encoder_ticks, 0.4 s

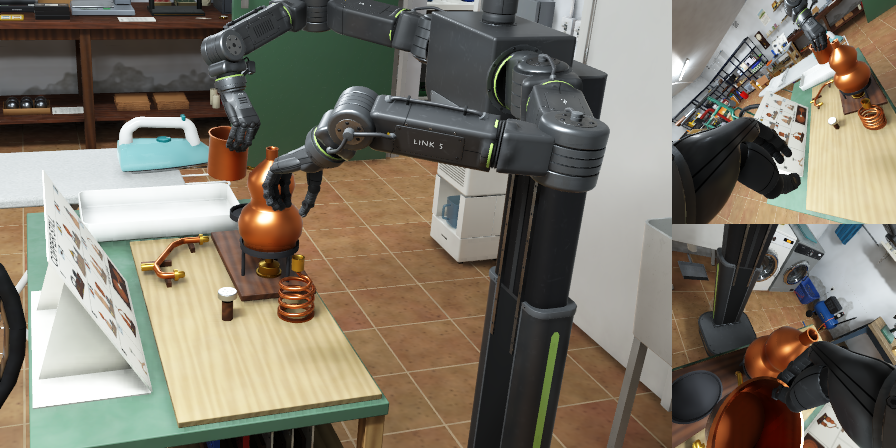R joints 102 55 -112 95 119 -73 -84, 482 -251 290, 12 -21 -97, -42 87 -24, 0, tips 13 35 104, 18 43 106, 3 42 105, -11 38 103, -23 40 92. L joints 84 72 -81 104 108 -56 -29, 513 265 360, 5 -8 -100, -57 82 -9, 22, tips 13 -22 104, 18 -57 105, 3 -57 105, -11 -57 102, -23 -59 92. Torso joints 916. Base. Camera 870 1462 856, -31 -87 -39, -95 31 6
3208,2672,776,3128,3404,1218,1089,0,13,35,104,18,43,106,3,42,105,-11,38,103,-23,40,92,3009,2865,1126,3228,3279,1417,1718,22,13,-22,104,18,-57,105,3,-57,105,-11,-57,102,-23,-59,92,916,0,0,2048

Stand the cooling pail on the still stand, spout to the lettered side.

3185,2801,716,3247,3327,1215,936,0,18,73,78,15,17,91,5,29,97,-11,38,103,-23,40,92,3008,2863,1125,3226,3279,1417,1717,22,13,-22,104,18,-57,105,3,-57,105,-11,-57,102,-23,-59,92,916,0,0,2048
